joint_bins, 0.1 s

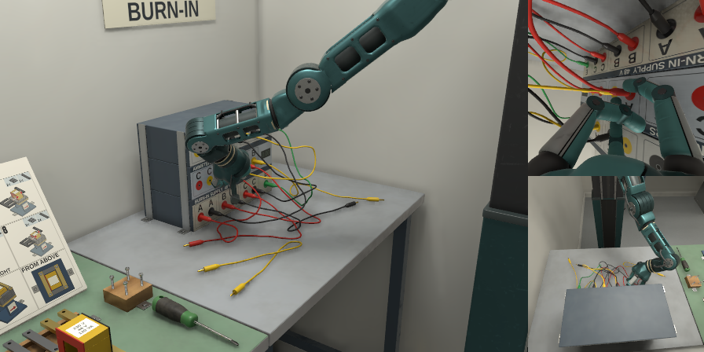R joints -28 43 30 -35 -106 33, 572 59 973, 49 -64 -59, 87 36 34, 30, tips 0 30 106, 18 10 152, -17 10 152. Torso joints 836. Base. Camera -256 1079 1441, 55 -77 -34, -82 -58 -1

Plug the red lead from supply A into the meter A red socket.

126 114 152 121 126 120 52 128 128 128 128 128 128 128 128 128 128 128 128 128
